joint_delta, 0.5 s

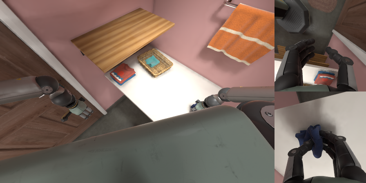R joints 70 90 -129 107 -30 -22 -18, 244 -541 30, 6 -13 -99, -44 89 -14, 16, tips 0 -22 145, 23 6 147, 0 12 147, -23 5 147. L joints 95 56 -123 125 -64 -14 19, 382 269 166, 1 0 -100, 73 68 0, 30, tips 0 24 145, 23 -23 146, 0 -23 147, -23 -23 147. Torso joints 885. Base. Camera 117 -15 793, 47 -11 -88, -24 -97 0

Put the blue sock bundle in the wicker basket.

R520542537522441508488484t500514495i500492496m500491497r500491497 L500500500500500500500501t500500500i500501500m500500500r500500500 B500500500
